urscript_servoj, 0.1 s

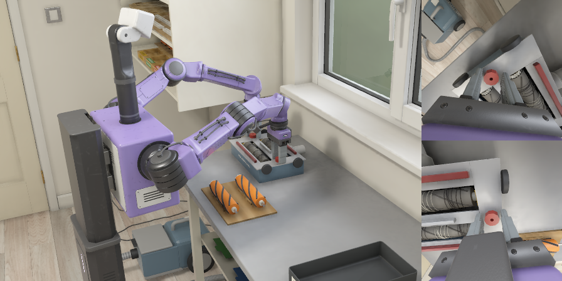R joints 109 -14 40 41 -9 -89 66, 610 28 79, 0 0 -100, -5 -100 0, 38. L joints 118 19 27 58 -13 -80 -110, 644 281 80, 0 0 -100, 57 -82 0, 39. Torso joints 673. Base. Camera -382 -1545 964, 38 84 -40, 90 -44 -6
servoj([1.8957, -0.2375, 0.7038, 0.7158, -0.1639, -1.5455, 1.1599]) # right
rq_move(152) # right
servoj([2.0513, 0.3327, 0.4682, 1.0097, -0.2190, -1.4006, -1.9267]) # left
rq_move(150) # left
set_torso([0.673])
set_base([0.000, 0.000, 0.0000])

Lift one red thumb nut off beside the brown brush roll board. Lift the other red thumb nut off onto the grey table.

servoj([1.9254, -0.2793, 0.5863, 0.7103, -0.0367, -1.5209, 1.7348]) # right
servoj([2.0148, 0.3929, 0.5939, 1.0118, -0.3383, -1.4415, -2.4871]) # left
set_base([0.000, 0.000, 0.0003])
